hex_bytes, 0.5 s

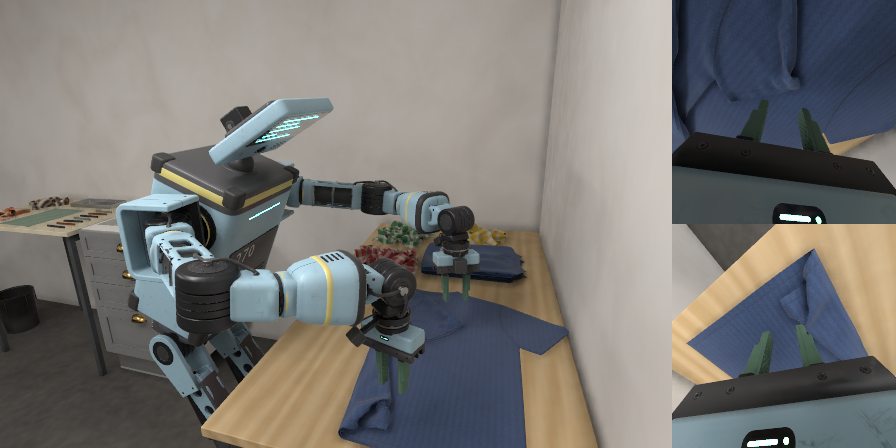R 83 523 678, 1 100 0, -76 1 66, 34. L 296 523 1019, 1 100 -8, 100 -1 5, 42. Base. Camera 1448, -1 29 96, 100 5 0

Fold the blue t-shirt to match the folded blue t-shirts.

87485393C804807505B138978589328318A5B079DA800800800
